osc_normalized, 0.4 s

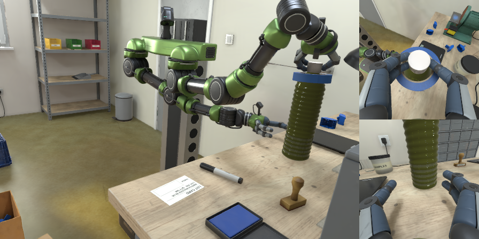R -6 723 213, 18 98 3, 98 -18 0, 96, tips 0 -57 145, 12 56 146, -12 56 146. L 32 815 470, -74 -31 -60, -39 92 0, 36, tips 0 27 145, 12 -26 147, -12 -26 146. Camera 889 1208 550, -60 -73 -32, -78 62 6

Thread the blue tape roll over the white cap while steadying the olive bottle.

[0.000, 0.000, 0.000, 0.000, 0.000, 0.000, -0.52, 0.000, 0.000, 0.000, 0.000, 0.000, 0.000, 0.000, 0.000, 0.000, -0.012, -0.031, 0.012, 0.000, 0.000, 0.000, 0.67, 0.000, 0.000, 0.000, 0.000, 0.000, 0.000, 0.000, 0.000, 0.000]
